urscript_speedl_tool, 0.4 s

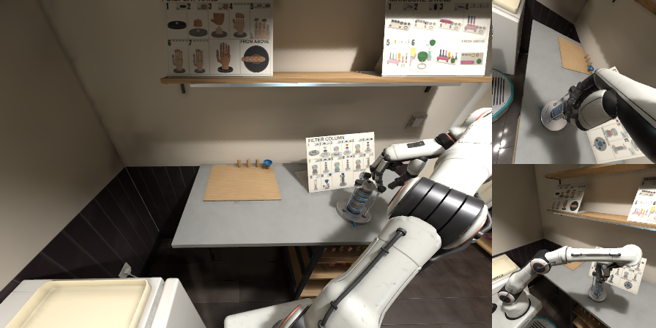R 545 427 480, 0 100 1, -86 0 52, 16, tips 21 48 177, 33 85 178, 9 85 178, -14 57 94, -30 56 85. Base. Camera 1553, 0 57 82, 100 0 0

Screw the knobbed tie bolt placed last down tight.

speedl(in_tool([-0.002, 0.001, 0.032, 0.00, 0.00, 0.04]), a=5)
rq_move(226)
set_thumb([0.000, 0.000, 0.000])
set_index([0.000, 0.000, 0.000])
set_middle([0.000, 0.000, 0.000])
set_ring([0.000, 0.000, 0.000])
set_little([0.000, 0.000, 0.000])
set_base([0.000, 0.000, 0.000])
